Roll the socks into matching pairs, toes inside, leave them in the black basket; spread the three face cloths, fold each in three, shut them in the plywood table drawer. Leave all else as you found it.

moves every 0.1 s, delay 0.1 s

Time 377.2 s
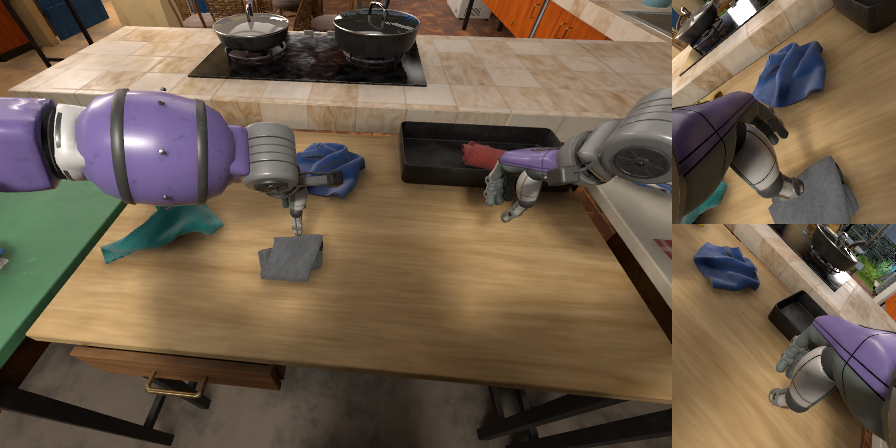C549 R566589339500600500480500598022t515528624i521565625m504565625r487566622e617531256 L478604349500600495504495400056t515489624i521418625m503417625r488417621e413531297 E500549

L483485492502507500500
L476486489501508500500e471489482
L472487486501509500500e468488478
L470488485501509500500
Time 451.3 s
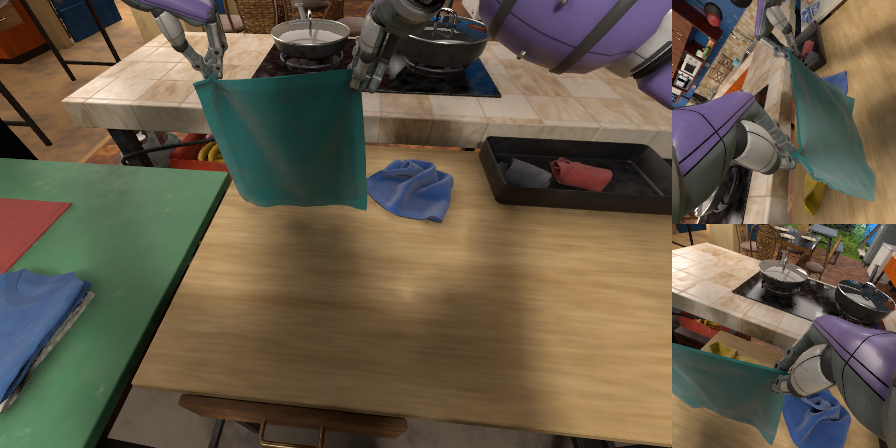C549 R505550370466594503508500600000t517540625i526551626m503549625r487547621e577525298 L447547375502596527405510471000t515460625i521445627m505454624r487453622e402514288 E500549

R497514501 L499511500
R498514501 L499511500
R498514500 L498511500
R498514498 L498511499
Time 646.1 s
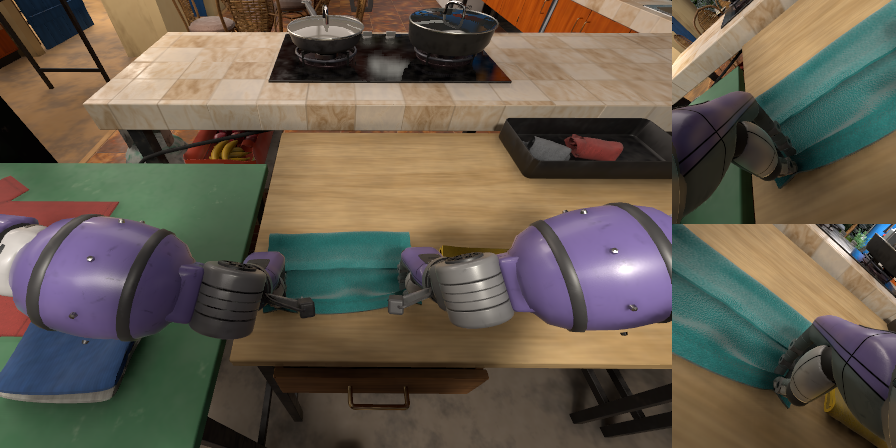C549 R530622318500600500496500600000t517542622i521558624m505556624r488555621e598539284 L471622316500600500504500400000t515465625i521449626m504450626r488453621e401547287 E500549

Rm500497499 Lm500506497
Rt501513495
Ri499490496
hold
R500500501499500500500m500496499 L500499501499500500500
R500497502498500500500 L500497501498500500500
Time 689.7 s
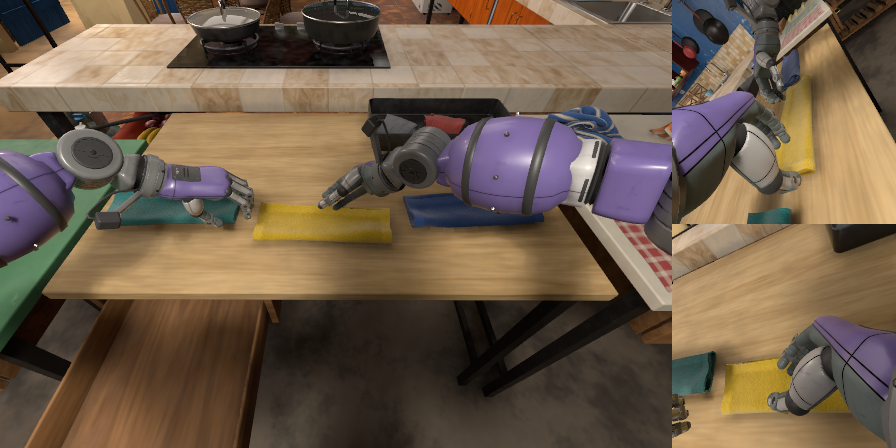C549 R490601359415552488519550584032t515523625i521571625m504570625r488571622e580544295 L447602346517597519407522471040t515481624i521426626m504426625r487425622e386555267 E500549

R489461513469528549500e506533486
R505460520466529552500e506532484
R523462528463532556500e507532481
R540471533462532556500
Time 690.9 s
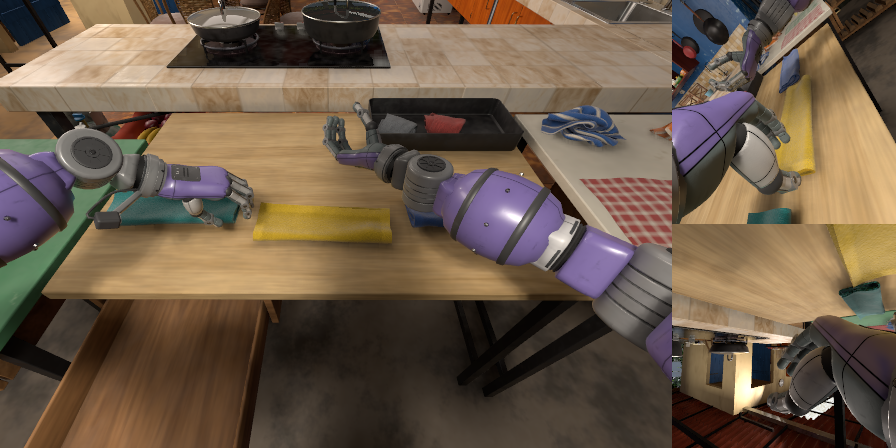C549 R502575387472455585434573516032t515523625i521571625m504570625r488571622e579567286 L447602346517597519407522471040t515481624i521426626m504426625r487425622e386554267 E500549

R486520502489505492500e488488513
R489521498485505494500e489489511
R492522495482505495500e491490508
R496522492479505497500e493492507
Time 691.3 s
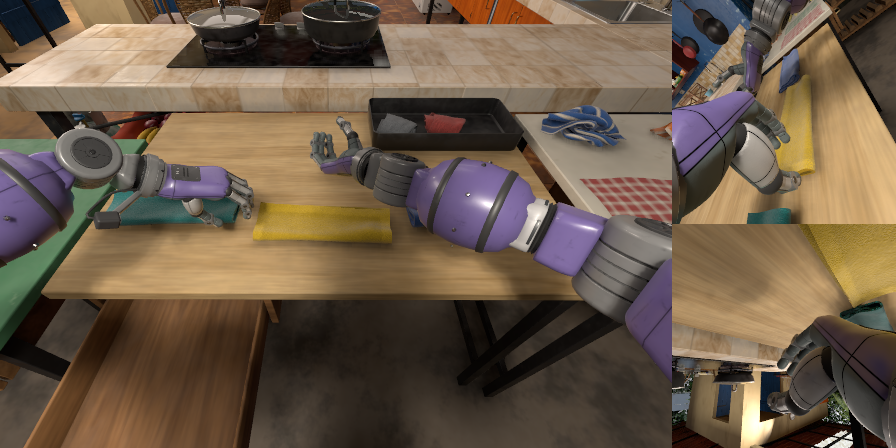C549 R495584388474473593444583508032t515523625i521571625m504570625r488571622e573563291 L447602346517597519407522471040t515481624i521426626m504426625r487425622e386554267 E500549

R502525491476506500500e496494505
R512525492473510504500e499496503
R525523494470515509500e502498500
R535523494467520514500e506500497
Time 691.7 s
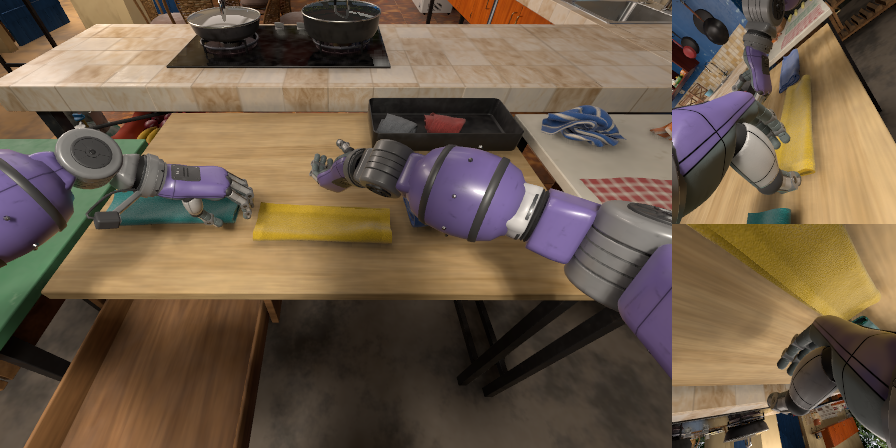C549 R497596385484507598444582485032t515523625i521571625m504570625r488571622e571560293 L447602346517597519407522471040t515481624i521426626m504426625r487425622e386554267 E500549

R540521491465524518500e508502495
R539518486465526520500e510504494
R534512483466524520500e510503494
R527508481468521520500e509503494
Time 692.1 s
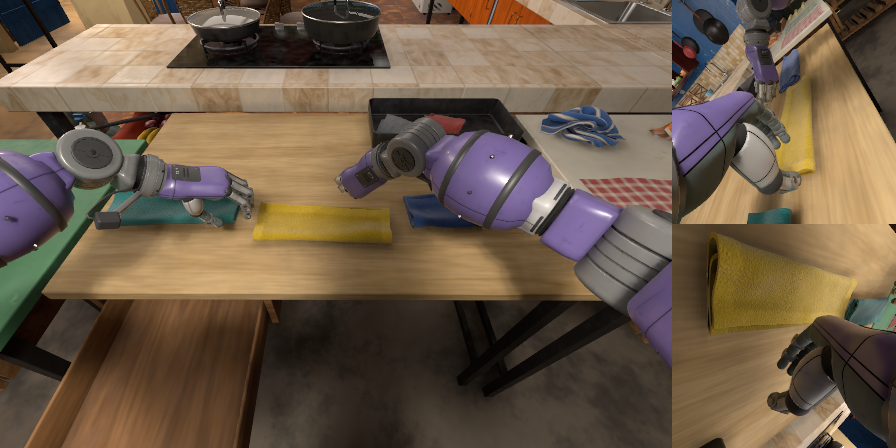C549 R514607380507554584419552473032t515523625i521571625m504570625r488571622e575561291 L447602346517597519407522471040t515481624i521426626m504426625r487425622e386554267 E500549

R521502480471518519500e509502494
R516498480474515518500e508502495
R513494482477512517500e508502495
R510491484480509515500e507501495
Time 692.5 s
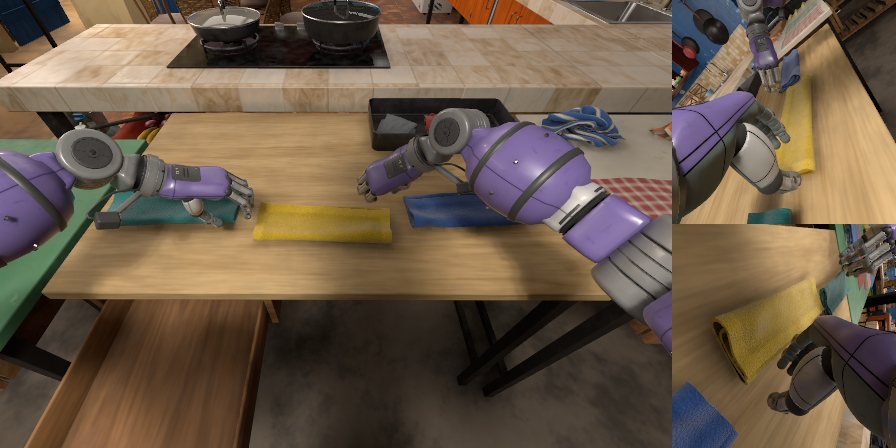C549 R524609370505587549403515483032t515523625i521571625m504570625r488571622e579562289 L447602346517597519407522471040t515481624i521426626m504426625r487425622e386554267 E500549

R507490485482508514500e506502496
R506489488485506513500e504502496
R505491490489505510500
R504491493491503508500
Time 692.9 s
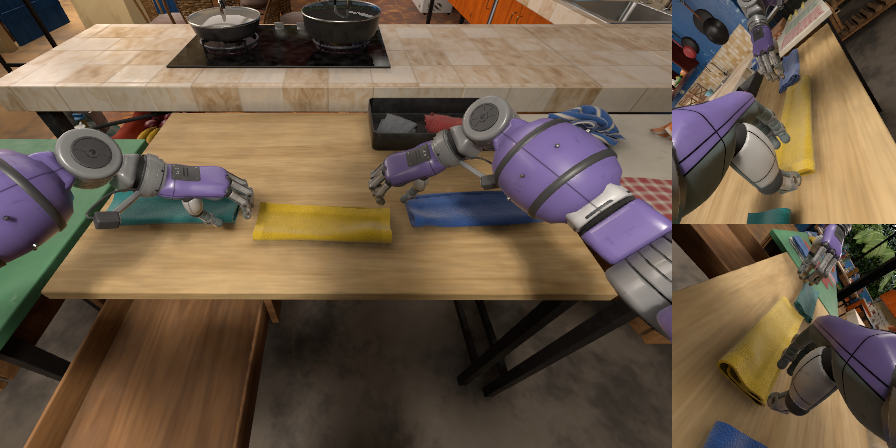C549 R527605362489596525401490494032t515523625i521571625m504570625r488571622e582563287 L447602346517597519407522471040t515481624i521426626m504426625r487425622e386554267 E500549

R502494494493502506500
R501496497496501504500
R501499499
hold
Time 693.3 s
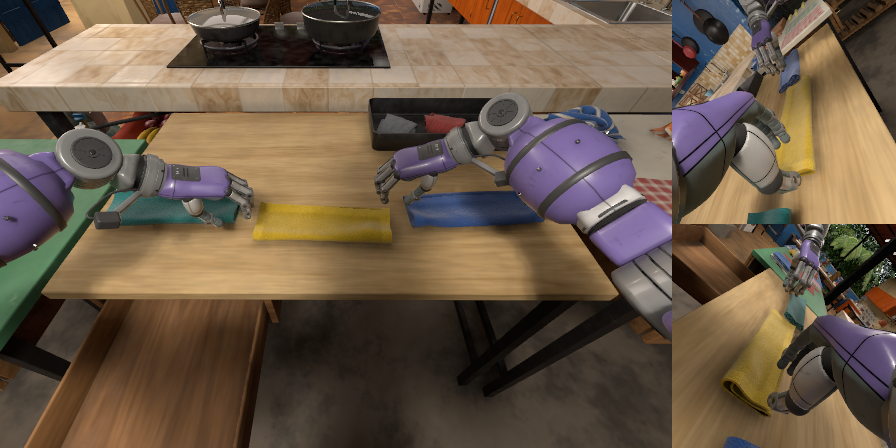C549 R528602359480597515402480499032t515523625i521571625m504570625r488571622e583563286 L447602346517597519407522471040t515481624i521426626m504426625r487425622e386554267 E500549

R500500500
hold
Rt500499500i500501500m500501500r500501500
Rt500496500i500504500m500504500r500504500 L502500504500501500500
R499501500 L505501511500504500500
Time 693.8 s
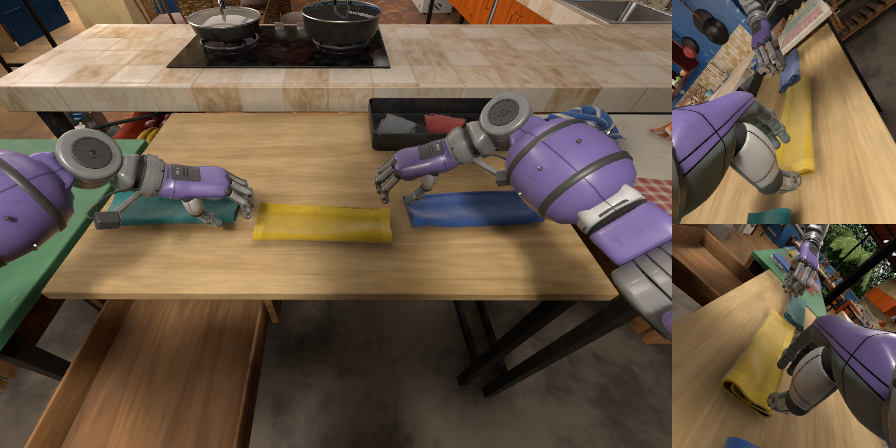C549 R528602359480597515402480499033t515523625i521571625m504570625r488571622e583563286 L447602346517597519407522471040t515481624i521426626m504426625r487425622e386554267 E500549

R498503500 L507502516500507500500
R498504500499501500500 L508504519500508500500
R497506500 L508506519500509500500
R497509500499500501500 L508508518500509500500
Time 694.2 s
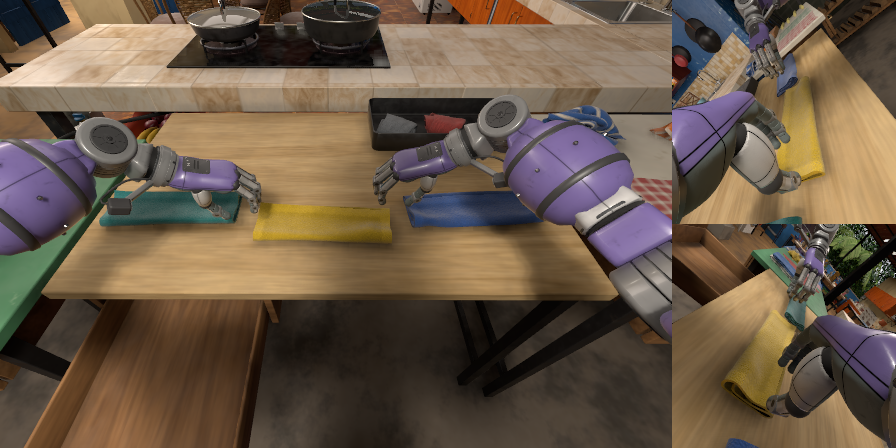C549 R527603359480597515402480500040t515519625i521575625m504574625r488575622e582564286 L450603352519597517405522480040t515481624i521426626m504426625r487425622e392557274 E500549

R497512500499500501500 L509511516500510500500
R497513500 L508514514500511501500
R496515500 L507515510500511501500
R496516500499500501500 L506516507500510500500
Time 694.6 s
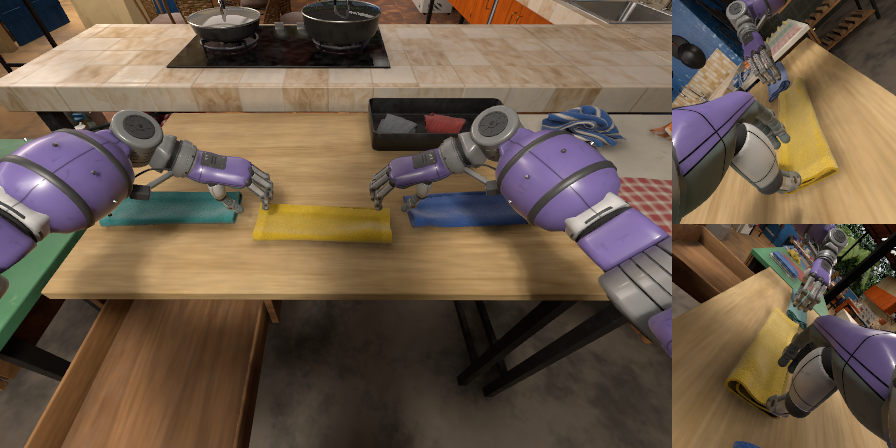C549 R526608359480597514402479501040t515519625i521575625m504574625r488575622e580566286 L454608359521597514403522495040t515481624i521426626m504426625r487425622e404559284 E500549

R496518500 L505518504500507500500
R497521500 L505521501500504501500
R497520500 L503521500
R498519500 L502519500
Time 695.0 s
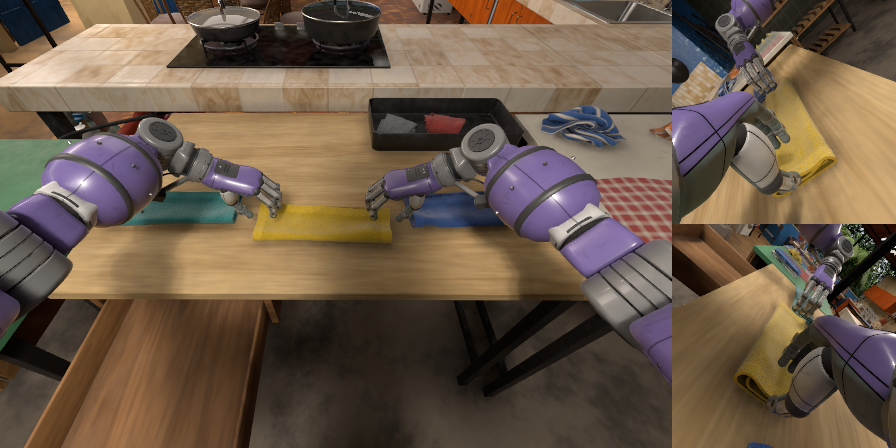C549 R524616359479597513402478501040t515519625i521575625m504574625r488575622e577569286 L456616361522597511403522506040t515481624i521426626m504426625r487425622e415561290 E500549

R499512500 L501513500
R499505500
hold
hold
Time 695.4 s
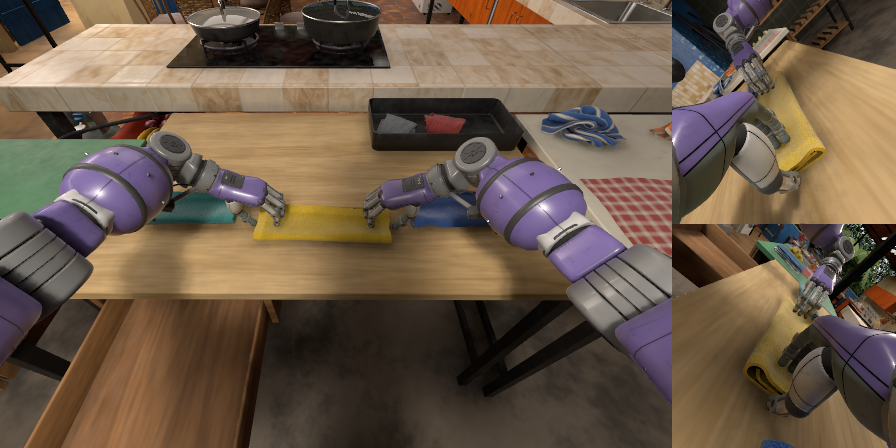C549 R524621359479597513402478501040t515519624i521575625m504574625r488575622e575570286 L457621361522597511403521506040t515481624i521426625m504426625r487425622e418563291 E500549

hold
hold
R499502500499501497500t500505500i500497500m500497500r500496500 L500501501500500502500t501496500i500504500m500504500r500505500
R498502500499501495500t500506500i500496500m500496500r500495500 L501501501500499504500t500495500i500505500m500505500
R498502501i500496500m500496500r500495500 L502501501i500505500r500506500
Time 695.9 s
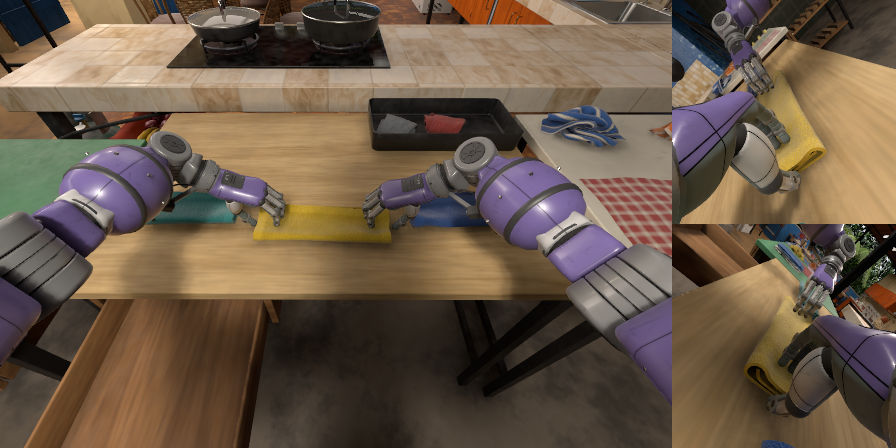C549 R523621359481597512402480501039t515520624i521574625m504573625r488574622e575570286 L457622361521597511402520506038t515480624i521426626m504427625r487426622e418562291 E500549

R498501501500500501500t500505500i500495500m500495500r500495500 L502501500500500500500t500496500i500506500m500505500r500506500
R498501500t500505500i500495500r500495500 L502501500500501498500t500497500i500506500m500505500r500506500
R498501500500500502500i500495500m500495500r500495500 L502500500t500497500i500507500m500505500r500506500
R498501500500500503500t500505500i500495500m500495500r500495500 L502500500500500498500t500496500i500507499m500506499r500506500
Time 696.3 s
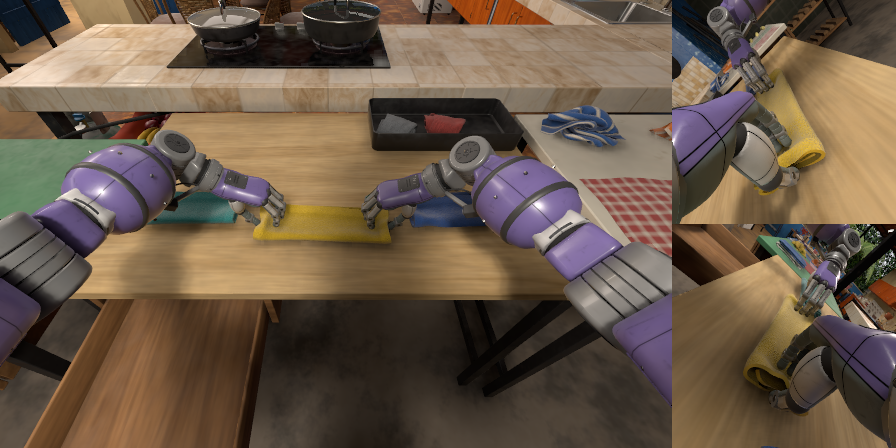C549 R522622359482598512402482502027t515527625i521569625m504569625r488567622e574570287 L458622361520597511402519506028t515475624i521432626m504432626r487435622e418562291 E500549

R498501500500500503500t500504500i500495500m500495500r500495500 L502501500500500497500t500496500i500508499m500506499r500506500
R498501500500500503500t500505500i500494500m500495500r500494500 L503501500500500497500t500496500i500507499m500505500r500506500
R498501500500500503500t500505500i500494500m500494500r500494500 L502501500500500497500t500496500i500506500m500505500r500506500
R498501500500499504500t500505500i500493500m500494500r500494500 L502501500500501496500t500495500i500506500m500505500r500506500
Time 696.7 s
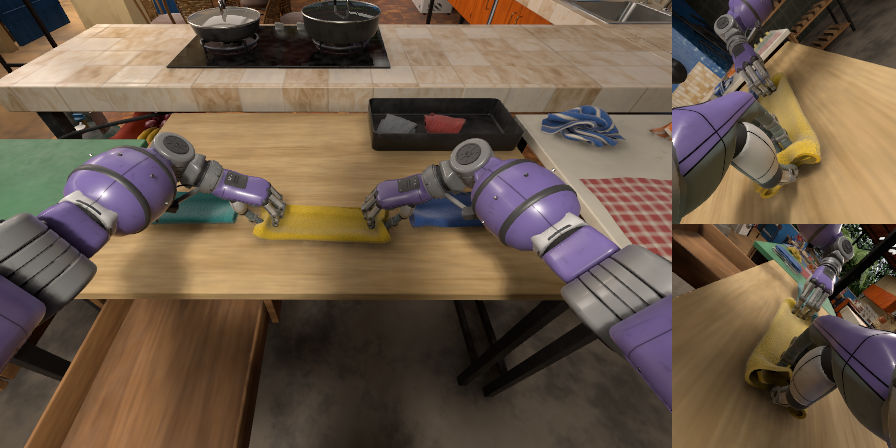C549 R521622359477597512403477501018t515531625i521564626m504564626r488561622e573571286 L459621361524597511403523506019t515471624i521438626m504438625r487442622e418563291 E500549

R498501500500499505500t500506499i500493499m500494499r500494500 L502501500500501495500t500495500i500507500m500506500r500506499
R499502500500500504500t500507499i500492499m500493499r500494499 L502502500499501495500t500494500i500508499m500506500r500507499
R499502500500500503500t500503499i500492499m500493499r500494499 L502502500499501496500t500498499i500509498m500507499
R500502500500500502500i500494499m501493499r500494499 Li500505498m500508498r501504500
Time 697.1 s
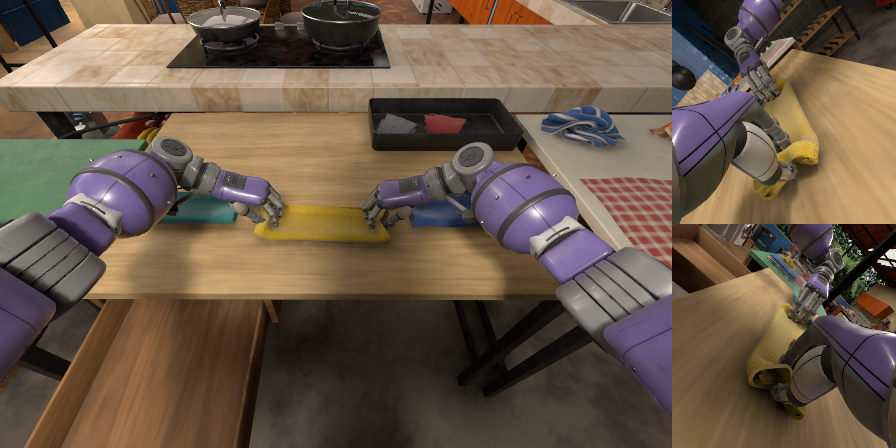C549 R520621359471595512404471501011t515533625i521559626m503559626r487554622e573572286 L460621361530595511405530507013t515470625i521442627m504442627r487449622e421563292 E500549

R500502500i500498499m501493499r500494500 Lm500508499
Rm500493499 Lm500507499
Rt500509498i499494498m500497498r501498499 Lt501491499i499505499m500503498
Rt501517495i499489497m500495497 Lt501483496i499510497m500505496
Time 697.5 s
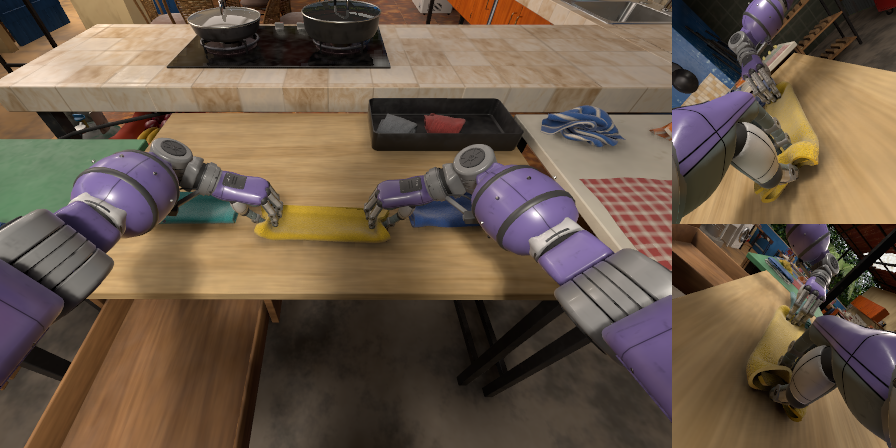C549 R520621359469594513405469501011t515531625i522558626m504555627r487549623e572572286 L461621361532594510405532507013t515473625i522444626m504446627r488452622e422563293 E500549

Rt502525492i499485495m501493496 Lt502475492i499515494m500508495
Rt503526490i499484494m501492496 Lt503474491i499516494
Li498515494m501509496
Rt502526490
hold
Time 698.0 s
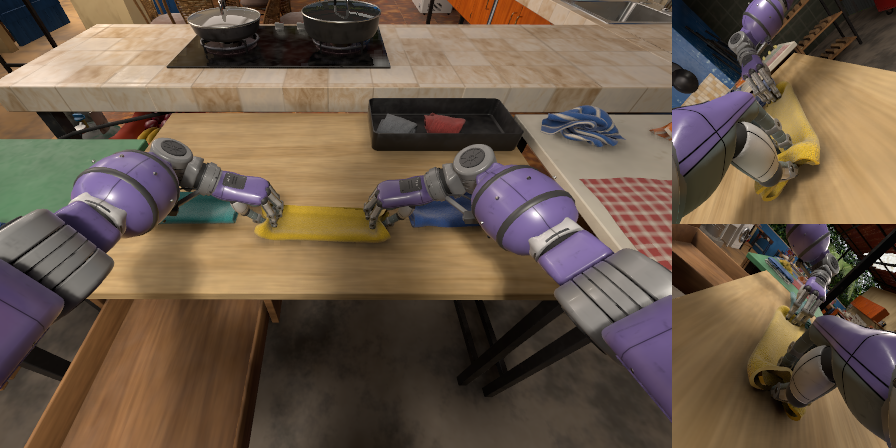C549 R520621359469594513405469501007t515533625i522556626m504555626r488549622e572572286 L461621361532594510405532507009t515470625i522446626m503446626r488451622e422563293 E500549

Lt502475491i498515494m501509496
R501502500r500498500
R501498500500500498500 L500498501500499502500
R500493499500500496500 L500493501500499504500
R500489499500500495500i498485494 L501489500500499505500t503474491e485493497
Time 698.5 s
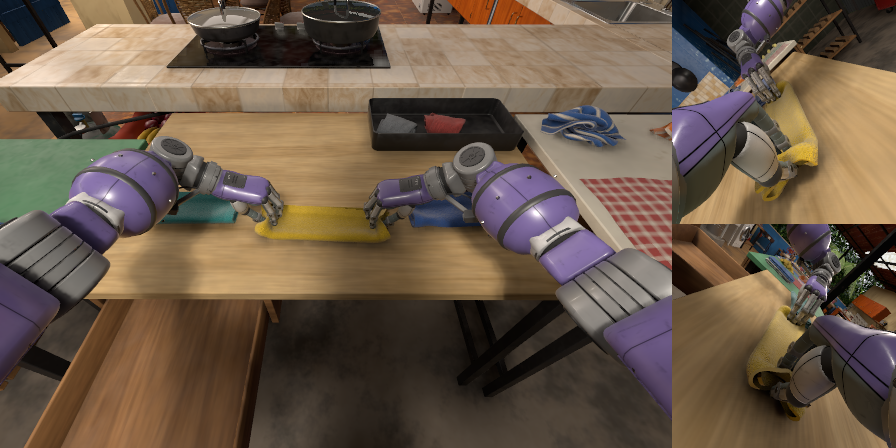C549 R520620359471595513404471501007t515533625i522555626m504555626r487549623e573572286 L460620361530595510405530507008t514470625i520447626m504446626r488451622e421563292 E500549

R499485500500500495500 L501486500500499506500
R499484499499500494500e508488504 L501484499501499507500m501509496
R499484498499501493500 L501484498501499507500i500515494
R499483497500501493500 L501483497500499507500
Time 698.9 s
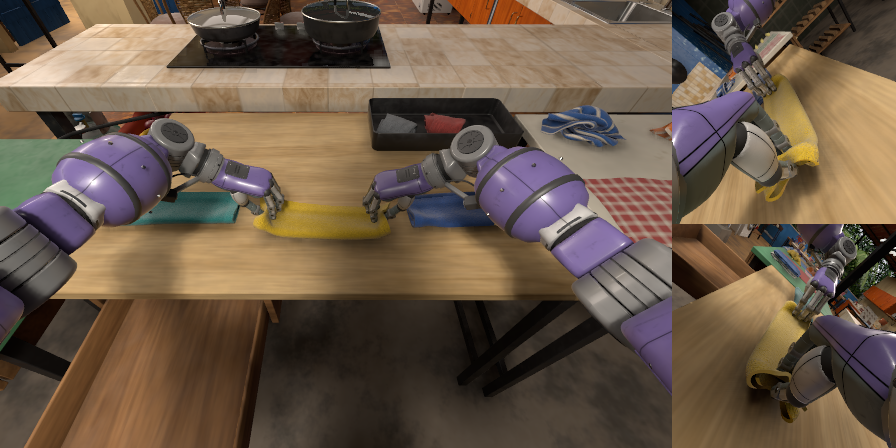C549 R520614359479597512402479501007t515533625i521555626m504555626r487549622e576569287 L461614361521597511402520506008t515469625i520447626m504447626r488451622e415560290 E500549

R499483496500501492500 L501483496500499507500
R499485495499501493500 L501485495500499507500
R499486495499501494500 L500486495500499507500
R499489495500500495500 L500489495500500505500
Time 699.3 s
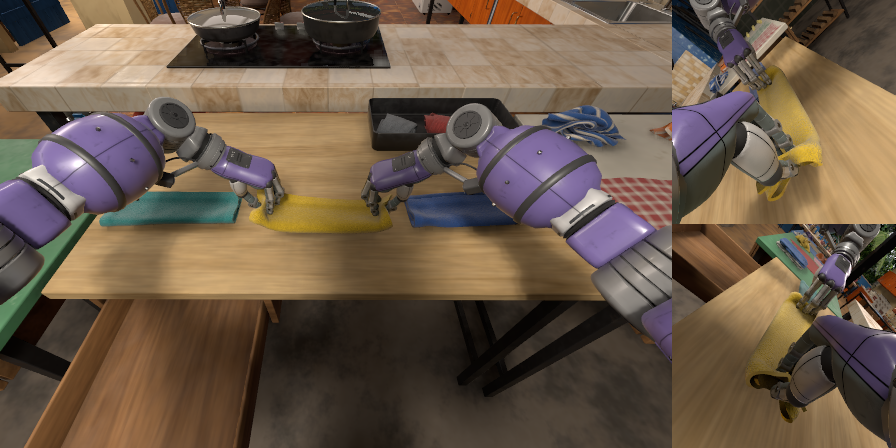C549 R520607357490599512401490503006t515533625i521555626m504555626r487549623e579565288 L461607359510599512401510504007t516469625i524447626m504447626r488451622e410556289 E500549

R499492495500500495500 L500491495500500504500
R500495497 L500495497
L499499499500500501500
hold
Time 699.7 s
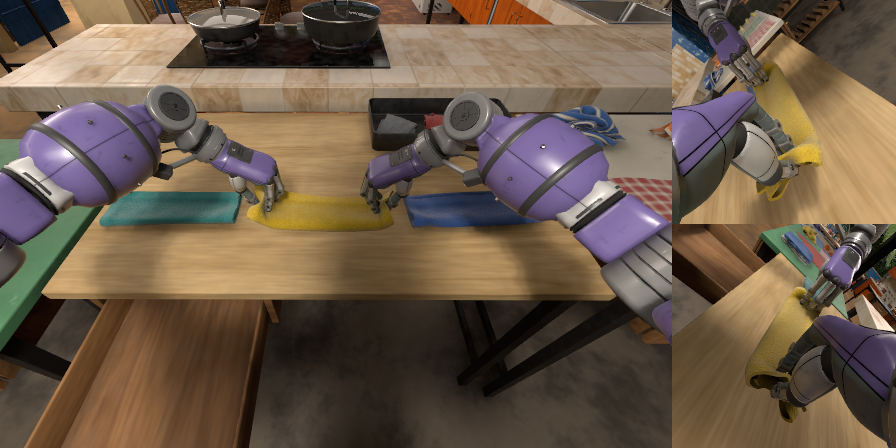C549 R519604355495599512400495503006t515534625i521555626m504555626r487549622e580562288 L461604357505599512400505504007t516469625i524447626m504447626r488451622e407554289 E500549

hold
L499500500
hold
R501499498500500499500 L500499497500500501500
R502498493500500498500 L502498492500499503500
R503497489501500496500 L504497487500499504500m500510496
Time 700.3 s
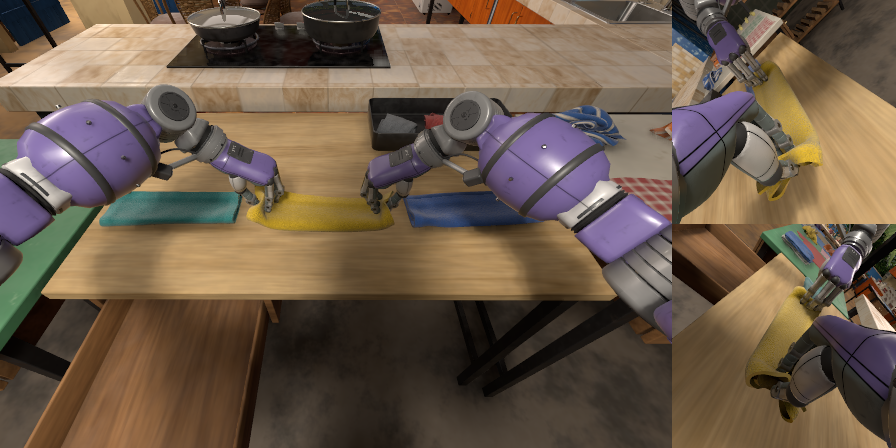C549 R519604354496599512400496503006t515534625i521555626m504555626r487549622e581562288 L461604356504599512400504504007t516469625i524447626m504447626r488451622e407554288 E500549

R504497486501500495500 L506496484501499505500
R504496483500500494500 L506496482501499506500i496515494
R504497481500500494500 L506497479501499506500t502474491
R504497480501500494500 L506497478501498506500
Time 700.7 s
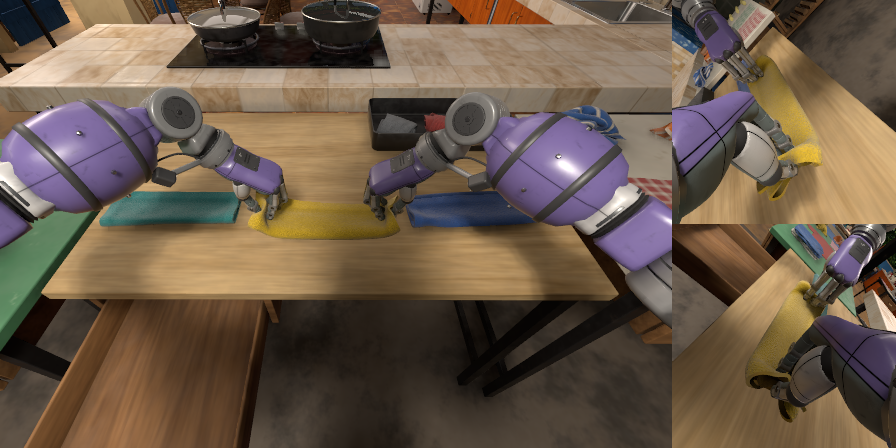C549 R521602348504599513400504503006t515534625i521555626m504555626r487549622e585561285 L464602349496599513400496502007t515469625i522447626m503447627r488452622e402552286 E500549

R503498479501500493500 L506498476501498507500i498516493m501510495e490492494
R503498477501500493500 L505498475501498507500i499517493e490491495
R503499476501500493500 L504499475501498506500
R503501475500500494500t502524491 L504501473500499506500
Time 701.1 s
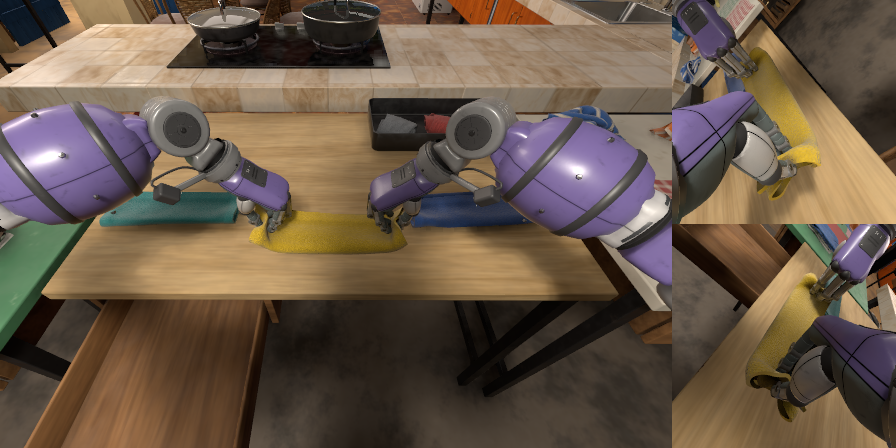C549 R523601338514598515401513503005t515534625i521555626m504555626r487548622e590560282 L466601339486598515401486499006t515468625i522447626m503447627r488452622e397549283 E500549

R503501475501500495500 L503500474501499505500
R502503475501501496500m500492496e511497491 L503502474501499505500
R502503475501501496500 L503503475501500504500i495515494
R502503476501501496500 L502504476501500504500
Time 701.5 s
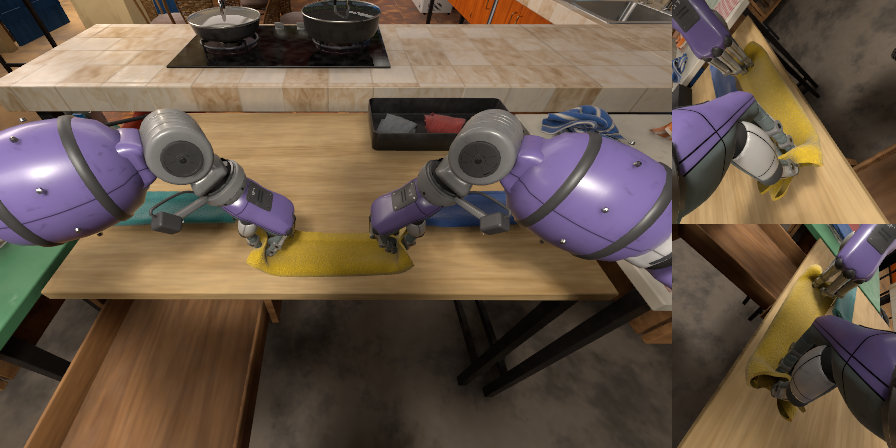C549 R524602328521596517402520505005t515535625i521555626m503555626r488548622e595560278 L468601327479596517402479497006t516468625i525448626m503447627r488452622e394549280 E500549

R502505476500500496500 L502505477501499504500
R502505478500500496500 L502505478500499504500i497517493m502510495
R501505479501501496500 L502505479500499504500t502475491
R501505482501501497500 L501505482501500504500
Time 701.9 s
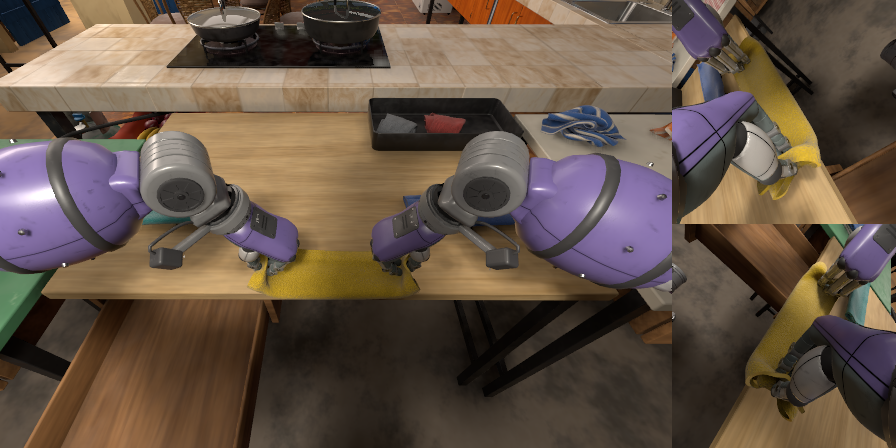C549 R524603318526595518403525506005t515535625i521555626m503555626r488548622e598560275 L469603318474595518403475496006t515467625i518447626m504447627r488452622e392549278 E500549

R501505484500500497500 L501505484501500503500
R500504488500500498500 L501504489
hold
R501501499 L499501499
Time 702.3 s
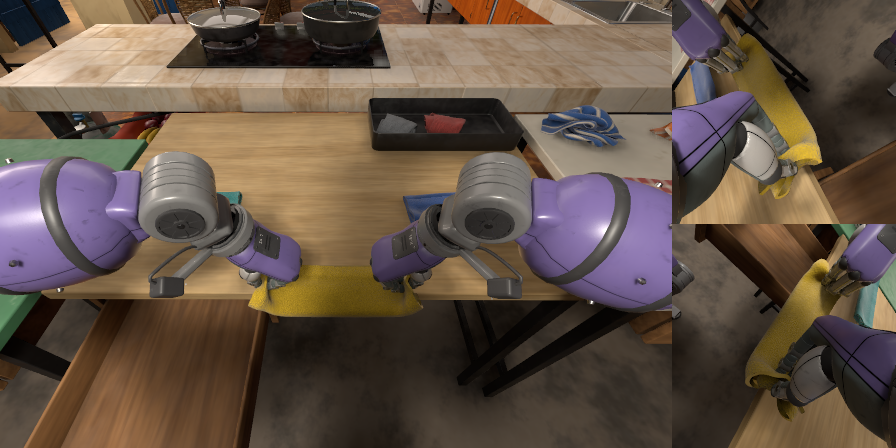C549 R524605312529594519404528507005t515535625i521555626m503554626r488548622e599561273 L469605312471594519404472495005t515468625i517447626m505447627r488452622e392550277 E500549

R501500500
L499500500500500501500
hold
hold
hold
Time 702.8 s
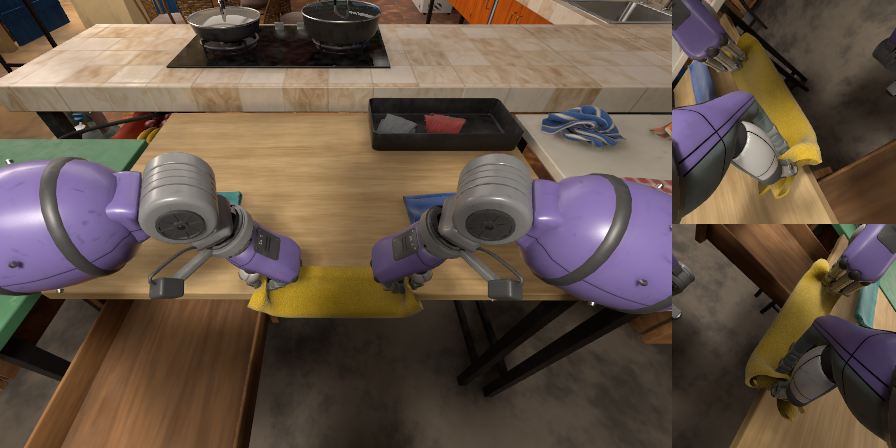C549 R524605311529594519404528506005t515535625i521555626m503554626r488548622e600561273 L469605312471594519404471495005t515468625i517447626m505447627r488452622e392550277 E500549

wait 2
B500501500
B499504500
B499508500
R499500500500500499500 B499512500
B499515500
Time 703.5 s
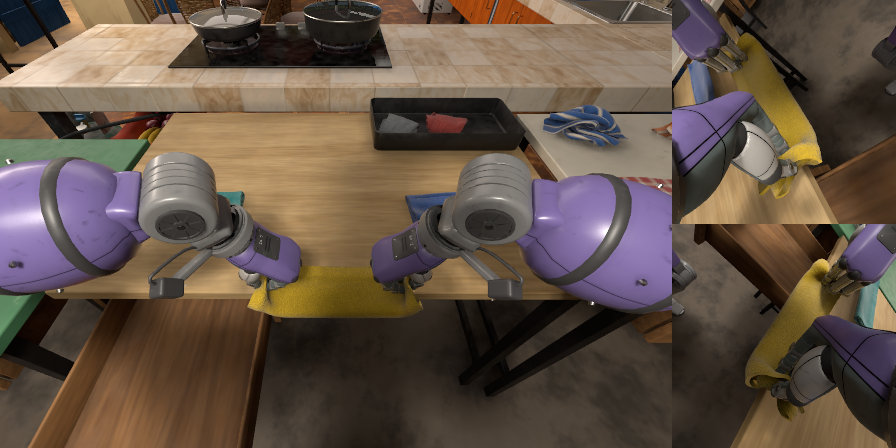C549 R524605312529594519404528506005t515535625i521555626m503554626r488548622e600561273 L469605312471594519404471495005t515468625i517447626m505447627r488452622e392550277 E500549

B498519500
B497523500
B497527500
B497529500
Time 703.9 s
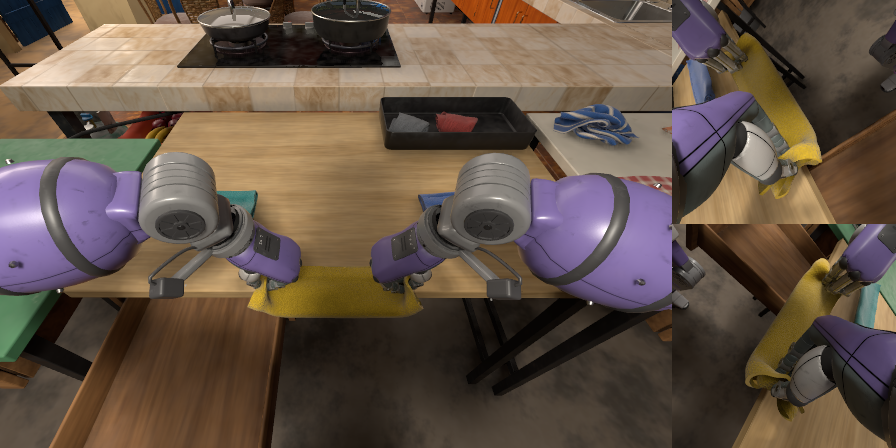C549 R524605312529594519404529506005t515535625i521555626m503554626r488548622e600561273 L469605312471594519404471495005t515468625i517447626m505447627r488452622e393550277 E500549

B497531500
B497533500
B497535500
B496537500
